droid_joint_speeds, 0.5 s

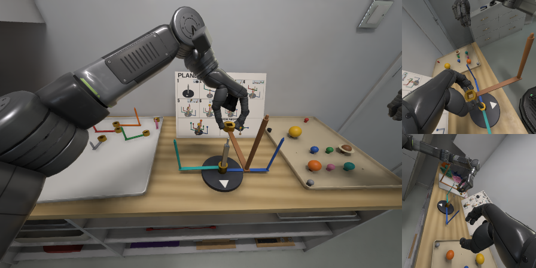R joints 16 103 31 73 146 -94 -54, 433 -467 1044, 16 27 -95, 47 82 31, 42, tips 15 18 124, 24 75 125, 6 75 125, -10 40 66, -21 39 60. L joints 123 1 -74 54 122 -84 -21, 534 -120 979, -24 -2 -97, -7 100 0, 24, tips 15 -28 124, 23 -66 125, 6 -67 125, -10 -42 56, -22 -42 51. Torso joints 102. Base. Head -6 20. Camera 244 -12 1175, 79 -9 -61, -9 -100 3

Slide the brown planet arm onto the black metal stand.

[0.00, 0.00, 0.00, 0.00, 0.00, 0.00, 0.00, 0.56, 0.000, 0.000, 0.000, 0.000, 0.000, 0.000, 0.000, 0.000, 0.000, 0.000, 0.000, 0.000, 0.000, 0.000, 0.000, -0.06, -0.03, 0.00, -0.01, -0.02, 0.00, -0.08, 0.90, 0.000, 0.000, 0.000, 0.000, 0.000, 0.000, 0.000, 0.000, 0.000, 0.000, 0.000, 0.000, 0.000, 0.000, 0.000, 0.000, 0.000, 0.000, 0.000, 0.00, 0.00]
